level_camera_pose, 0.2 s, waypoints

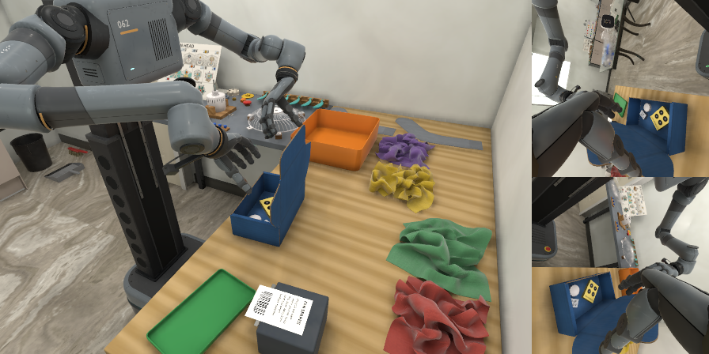R -65 416 640, 53 85 6, -7 -2 100, 93, tips 16 -8 123, 29 101 125, 6 101 125, -18 102 121. L 34 406 865, 32 84 -44, 82 -1 58, 93, tips 16 8 123, 29 -101 125, 6 -102 125, -17 -101 122. Base. Camera 639, -2 55 83, 100 4 0
R484604410553585506493498600093t500500500i500500500m500500500r500500500 L509602466532584456582499558093t500500500i500500500m500500500r500500500 B500500500

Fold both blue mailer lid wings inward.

R486603408555583510483499599093 L509602465532584456582499558093
